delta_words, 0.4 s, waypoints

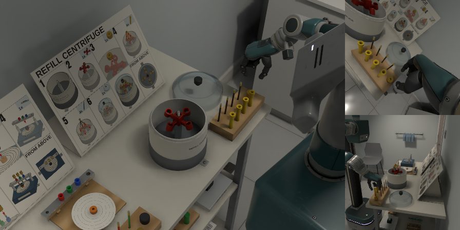R 271 1042 1138, 0 100 -1, -97 0 25, 20, tips 15 22 124, 15 71 125, 7 43 74, -10 40 66, -22 40 59. Base. Camera 1169, 1 74 68, 100 -1 0

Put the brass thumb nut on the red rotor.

R left 1 down 54 near 6 tipaway 0 open 1t500500500i500500500m500500500r500500500l500500500 B500500500
